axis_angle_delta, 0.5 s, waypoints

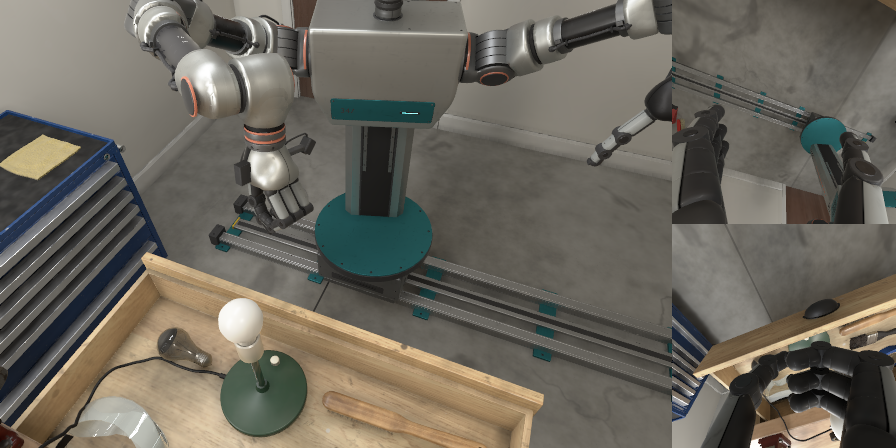R 635 -176 230, 21 -3 -98, 55 83 9, 0, tips 0 0 145, 23 11 108, 0 11 108, -23 11 108. L 524 418 312, 0 0 -100, 0 -100 0, 126, tips 0 76 145, 23 -74 147, 0 -74 147, -23 -74 147. Base. Camera 1129 -12 785, -67 -7 -74, -9 100 -2

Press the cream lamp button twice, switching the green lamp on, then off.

done
